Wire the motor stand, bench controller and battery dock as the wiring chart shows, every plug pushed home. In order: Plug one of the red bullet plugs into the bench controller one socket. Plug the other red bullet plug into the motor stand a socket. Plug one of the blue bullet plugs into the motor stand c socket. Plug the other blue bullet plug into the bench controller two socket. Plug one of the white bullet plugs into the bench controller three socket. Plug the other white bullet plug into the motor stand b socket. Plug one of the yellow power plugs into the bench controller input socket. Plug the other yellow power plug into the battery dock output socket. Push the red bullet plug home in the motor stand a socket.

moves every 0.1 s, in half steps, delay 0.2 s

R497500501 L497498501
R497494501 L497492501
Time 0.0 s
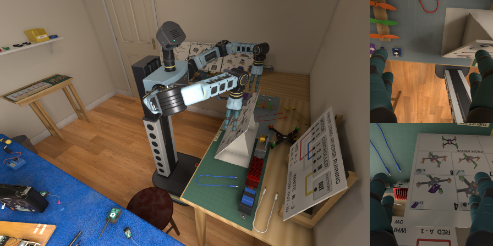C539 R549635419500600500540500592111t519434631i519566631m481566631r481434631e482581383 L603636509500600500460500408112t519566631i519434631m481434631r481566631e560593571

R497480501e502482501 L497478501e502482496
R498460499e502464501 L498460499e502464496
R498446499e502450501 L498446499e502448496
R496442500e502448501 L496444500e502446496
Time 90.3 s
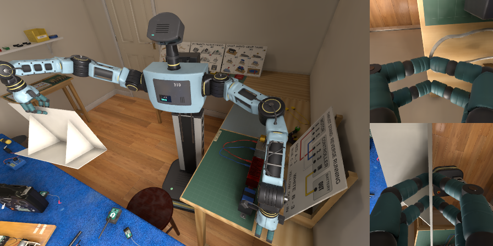C539 R324604418505599517528483594000t519494630i519506630m481506630r481494630e360572472 L563685315512599492554501584000t519504610i519493609m481495611r481505611e577604388

L492388499
L492400499
L492414499504500502500
L492426499
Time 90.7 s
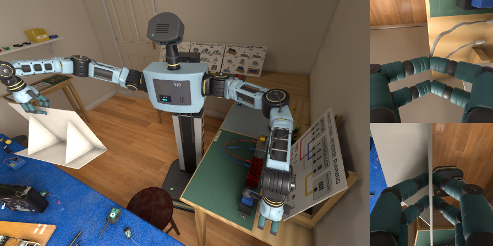C539 R324604418505599517528483594000t519494630i519506630m481506630r481494630e360572472 L562665314511599492554501584000t519504610i519493609m481495611r481505611e580597390

L492434499503500503500
L490436498503500503500
L490438498504500506500
L489438499t500495496i500509495m500510493r500491493
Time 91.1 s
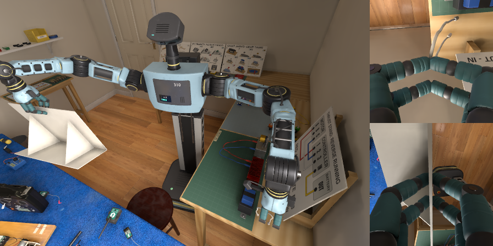C539 R324604418505599517528483594000t519494630i519506630m481506630r481494630e360572472 L560652314510599493554501584000t519504610i519493609m481495611r481505611e579593390

L489438499503500503500t500496498i500506497m500508495r500493495e482474492
L491440500503500503500t500496497
L494448499503500503500i500506496
L496466500m500508494
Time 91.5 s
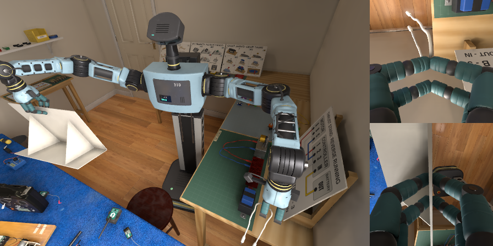C539 R324604418505599517528483594000t519494630i519506630m481506630r481494630e360572472 L557640313507600495554500584000t519505610i519493610m481495611r481506611e577588389

L499484502
Rr500540464
hold
hold
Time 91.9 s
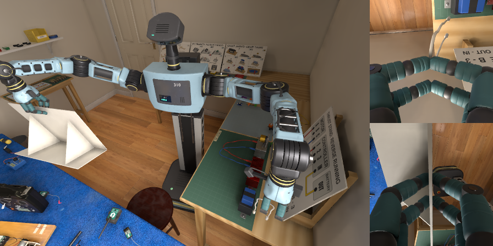C539 R324604418505599517528483594000t519494630i519506630m481506630r481494630e360572472 L557636313506600496554500584000t519505610i519493610m481495612r481506611e576587389

hold
hold
hold
hold
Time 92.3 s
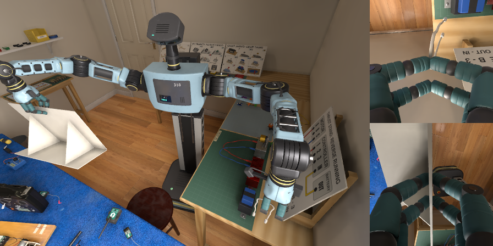C539 R324604418505599517528483594000t519494630i519506630m481506630r481494630e360572472 L557636313506600496554500584000t519505610i519493610m481495612r481506611e576587389

hold
hold
hold
hold
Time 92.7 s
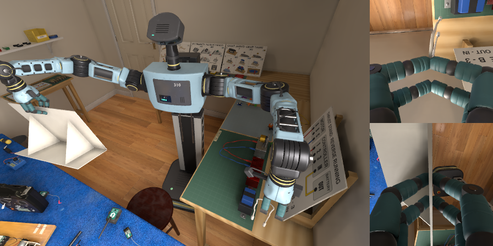C539 R324604418505599517528483594000t519494630i519506630m481506630r481494630e360572472 L557636313506600496554500584000t519505610i519493610m481495612r481506611e576587389

hold
hold
hold
hold
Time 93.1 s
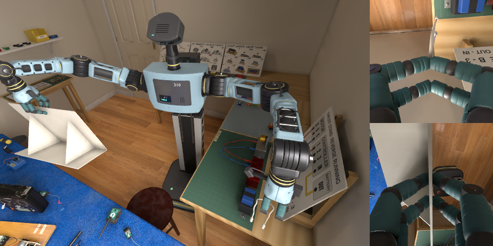C539 R324604418505599517528483594000t519494630i519506630m481506630r481494630e360572472 L557636313506600496554500584000t519505610i519493610m481495612r481506611e576587389

hold
hold
hold
hold
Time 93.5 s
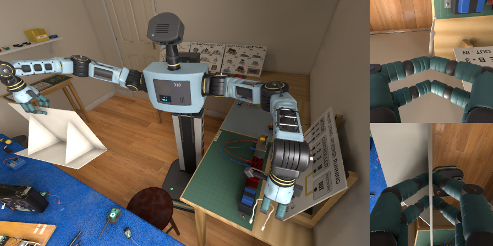C539 R324604418505599517528483594000t519494630i519506630m481506630r481494630e360572472 L557636313506600496554500584000t519505610i519493610m481495612r481506611e576587389

hold
hold
hold
hold
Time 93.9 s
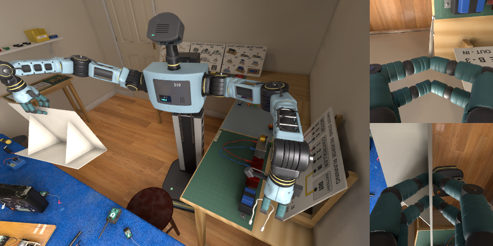C539 R324604418505599517528483594000t519494630i519506630m481506630r481494630e360572472 L557636313506600496554500584000t519505610i519493610m481495612r481506611e576587389

hold
hold
L483498512501488503500
L462498525501476503500
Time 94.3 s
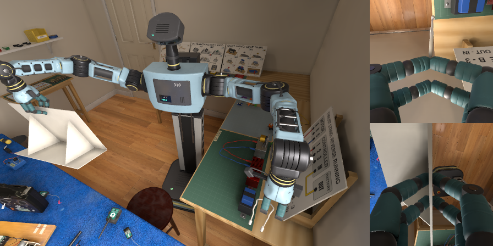C539 R324604418505599517528483594000t519494630i519506630m481506630r481494630e360572472 L557636313506600496554500584000t519505610i519493610m481495612r481506611e576587389

L442498535501464503500
L431500541501460503500t500495496i500507495m500509493r500492493
L426500546501456503500i500508494m500510492r500491493
L426500547502456505500t500494495i500509493r500490492e495490498
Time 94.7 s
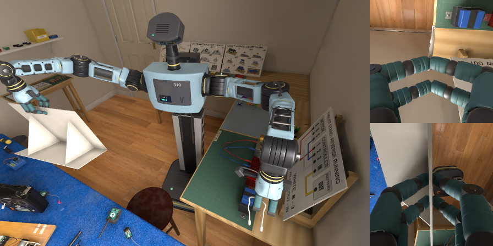C539 R324604418505599517528483594000t519494630i519506630m481506630r481494630e360572472 L550636317506600497541500591000t519505610i519493610m481495612r481506611e576587389

L435502552502454505500i500510493m500511491r500489491
L446506557502454505500t500493494i500511492m500512490r500488490
L461512566502454505500m500513490
L474516572502454505500
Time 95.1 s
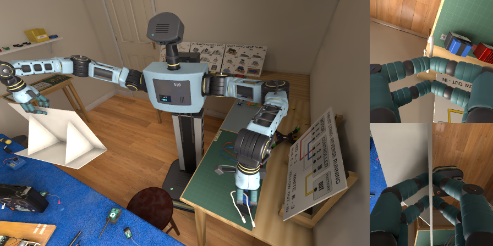C539 R324604418505599517528483594000t519494630i519506630m481506630r481494630e360572472 L537636325505600499515501599000t519504610i519493610m481495611r481505611e577585389

L487520577500456504500
L497522580500456504500
L501524575500460504500
L501524566502466505500
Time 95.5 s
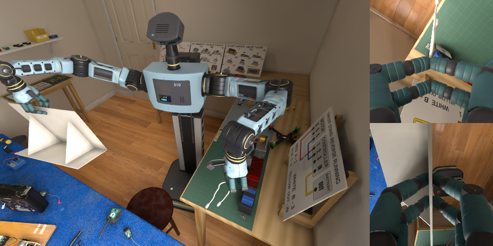C539 R324604418505599517528483594000t519494630i519506630m481506630r481494630e360572472 L532639337503600499487501599000t519504610i519493610m481495611r481505611e581587393

L495528559503478503500
L490530557503486503500
L486532555502492501500
L484532554502494501500t500493495i500510493m500511491r500489491
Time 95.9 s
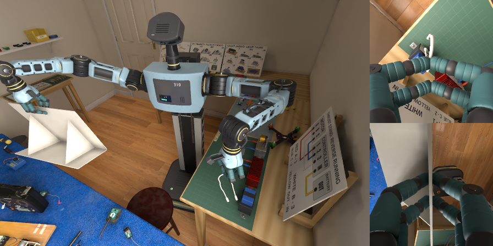C539 R324604418505599517528483594000t519494630i519506630m481506630r481494630e360572472 L531644348501600499469501595000t519504610i519493610m481495611r481505611e588590399

L484532554500494500500t500494495i500509493r500490492
L483534556t500494496i500508494m500510492r500490493
L479534561501496503500t500496497i500506496m500507495r500493495
L476534566
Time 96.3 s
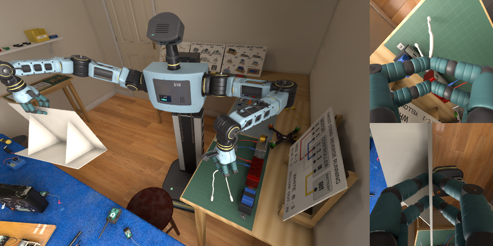C539 R324604418505599517528483594000t519494630i519506630m481506630r481494630e360572472 L527650358501600499464501593000t519504610i519493610m481495611r481505611e590592401

L477536571m500508494r500492494e504502506
L476538572
L475542574i500507496
L474550576
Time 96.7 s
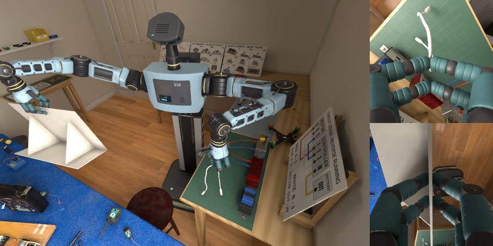C539 R324604418505599517528483594000t519494630i519506630m481506630r481494630e360572472 L523656369500600500463500593000t519505610i519493610m481495611r481506611e592594403

L474560576t500495496i500508495m500509493r500491493
L474568576t500494496i500509494m500510492r500490493
L476574572t500494495i500509493m500511491r500489492
L478580567t500493495i500510493m500512491r500488491
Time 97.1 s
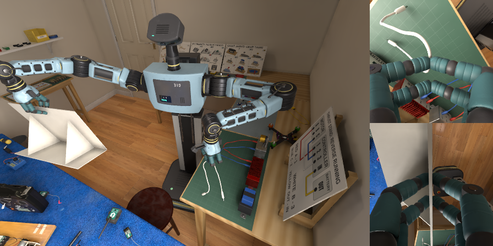C539 R324604418505599517528483594000t519494630i519506630m481506630r481494630e360573471 L517667384500600500463500593000t519504610i519493610m481495611r481506611e590596401

L481586557t500493494i500511492m500513490r500488490
L484590550
L489584539
L492576532e471540478
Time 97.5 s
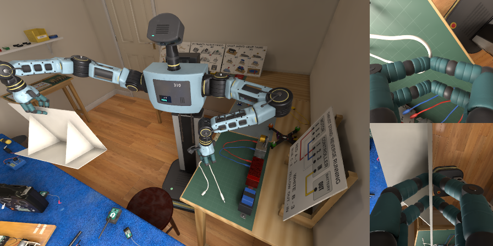C539 R324604418505599517528483594000t519494630i519506630m481506630r481494630e360573471 L513682394500600500463500593000t519504610i519493610m481495611r481505611e585600394

L496568523e476538485
L499564517e481536489
L499560511
L500552509
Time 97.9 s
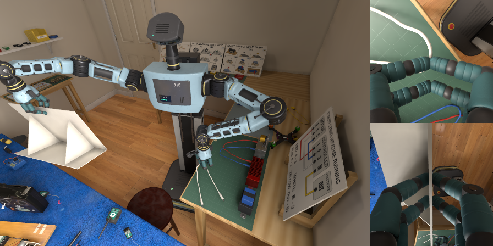C539 R324604418505599517528483594000t519494630i519506630m481506630r481494630e360572472 L511695399500600500463500593000t519504610i519493610m481495611r481505611e580607391

L499534506
hold
L501504503t500494495i500509493m500511491r500489491
Lt500495497i500507496m500508494r500492494
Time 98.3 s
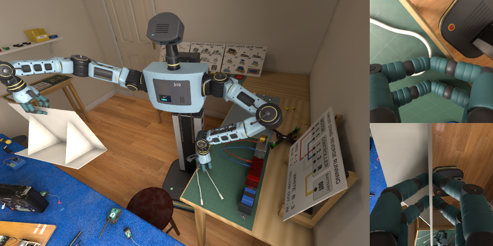C539 R324604418505599517528483594000t519494630i519506630m481506630r481494630e360572472 L511702400500600500463500593000t519504610i519493610m481495611r481505611e578611389

Lt500496497i500506496r500493495
hold
hold
L504500500
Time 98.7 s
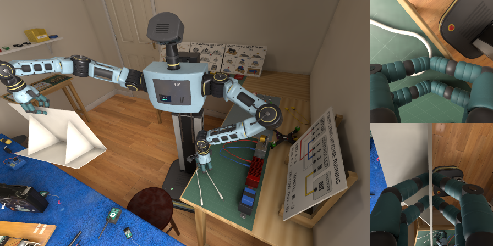C539 R324604418505599517528483594000t519494630i519506630m481506630r481494630e360572472 L511703400500600500463500593000t519505610i519493610m481495611r481506611e577611389

hold
hold
hold
Li500506496m500507495
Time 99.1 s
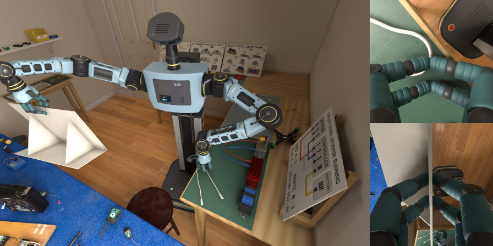C539 R324604418505599517528483594000t519494630i519506630m481506630r481494630e360572472 L511703400500600500463500593000t519505610i519493610m481495611r481506611e578611390

Lt500500498i500502497m500503496r500497496
Lt500506499i500496499m500495498r500505498
Lt500511499i500491499m500490498r500510498
Lt500510500m500490499
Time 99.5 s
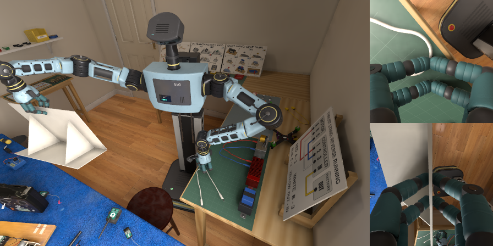C539 R324604418505599517528483594000t519494630i519506630m481506630r481494630e360572472 L511703400500600500463500593000t519505609i519493610m481494611r481506611e578611390

hold
hold
hold
hold
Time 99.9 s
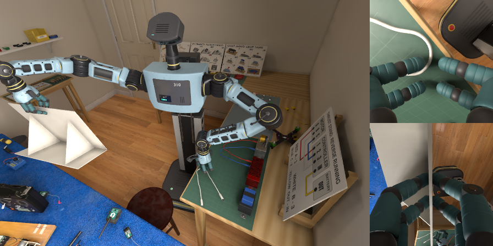C539 R324604418505599517528483594000t519494630i519506630m481506630r481494630e360572472 L511703400500600500463500593015t519516609i519484609m481484609r481515609e578611390

hold
L502494501
L496472498500502500500
L490448493500504500500
L492438488500514500500
L502442481500528500500
L517452473500548500500
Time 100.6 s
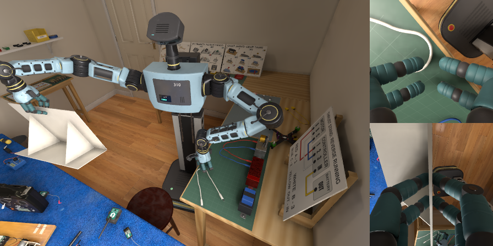C539 R324604418505599517528483594000t519494630i519506630m481506630r481494630e360572472 L510699399500600500464500593016t519516609i519484609m481484609r481516609e578609390

L528462462500564500500e531468523
L534476454500574500500e530480527
L533488447498578499500e524492524
L531500442498580499500e517494516
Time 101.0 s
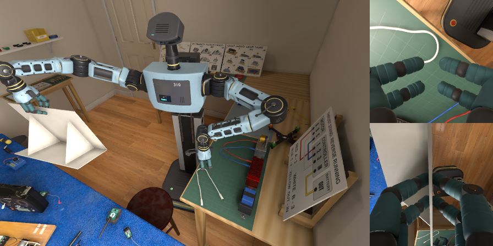C539 R324604418505599517528483594000t519494630i519506630m481506630r481494630e360572472 L512689395500600500489500599016t519516609i519484609m481484609r481516609e582604393

L529508436498580499500e507494508
L529512436500580500500
L527512435500578500500
L527512435500578500500
